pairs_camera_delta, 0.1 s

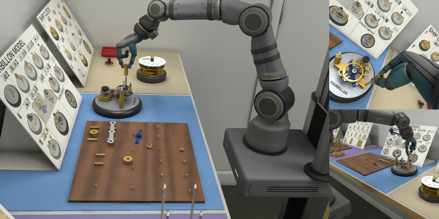R -134 -154 1294, -6 92 39, -100 -7 2, 4, tips 13 26 105, 13 49 106, 6 37 55. Base. Camera 1477, 6 -88 -47

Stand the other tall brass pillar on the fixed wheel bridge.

position x=+0 y=+3 z=+1 grip=-3 thumb thumb_x=+1 thumb_y=+8 thumb_z=-2 index index_x=+1 index_y=-7 index_z=-2 middle middle_x=+0 middle_y=+0 middle_z=+0 | base forward=+0 left=+0 turn_left=+0.0
